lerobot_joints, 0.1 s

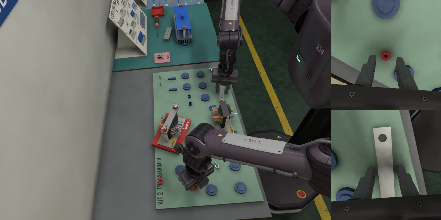R joints 108 42 -126 126 -63 -3 93, 357 -165 806, 0 0 -100, -97 23 0, 37. L joints 108 42 -127 86 -67 15 -107, 539 290 834, 0 0 -100, -86 -50 0, 33. Torso joints 658. Base. Camera 587 587 1659, 4 -61 -79, -100 4 -9
{"right_j1.pos": 107.9, "right_j2.pos": 42.1, "right_j3.pos": -125.6, "right_j4.pos": 126.5, "right_j5.pos": -63.5, "right_j6.pos": -2.9, "right_j7.pos": 92.9, "right_grip.pos": 34, "left_j1.pos": 108.4, "left_j2.pos": 42.4, "left_j3.pos": -126.7, "left_j4.pos": 86.1, "left_j5.pos": -66.7, "left_j6.pos": 14.7, "left_j7.pos": -107.4, "left_grip.pos": 30, "t1.pos": 657.8, "forward.pos": 0.0, "left.pos": 0.0, "turn_left.pos": 0.0}

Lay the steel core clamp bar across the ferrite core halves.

{"right_j1.pos": 107.9, "right_j2.pos": 42.1, "right_j3.pos": -125.6, "right_j4.pos": 126.5, "right_j5.pos": -63.5, "right_j6.pos": -2.9, "right_j7.pos": 92.9, "right_grip.pos": 12, "left_j1.pos": 108.5, "left_j2.pos": 42.4, "left_j3.pos": -126.7, "left_j4.pos": 86.1, "left_j5.pos": -66.7, "left_j6.pos": 14.7, "left_j7.pos": -107.4, "left_grip.pos": 30, "t1.pos": 657.8, "forward.pos": 0.0, "left.pos": 0.0, "turn_left.pos": 0.0}
